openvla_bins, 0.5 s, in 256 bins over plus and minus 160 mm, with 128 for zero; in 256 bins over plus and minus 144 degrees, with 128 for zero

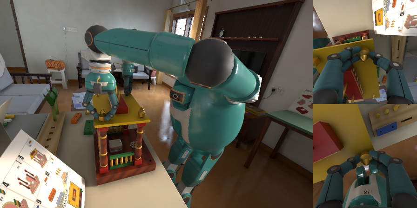R -149 -63 739, -12 91 41, -5 -42 91, 18, tips 0 -17 145, 12 17 146, -12 18 147. L -184 37 489, -12 92 38, -98 -4 -20, 18, tips 0 18 145, 12 -17 146, -12 -18 146. Base. Camera 539, 12 -92 -38

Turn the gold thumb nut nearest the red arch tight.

126 128 129 122 178 149 6 128 128 128 128 128 128 128 128 128 129 128 130 122 179 149 7 128 128 128 128 128 128 128 128 128 128 128 128
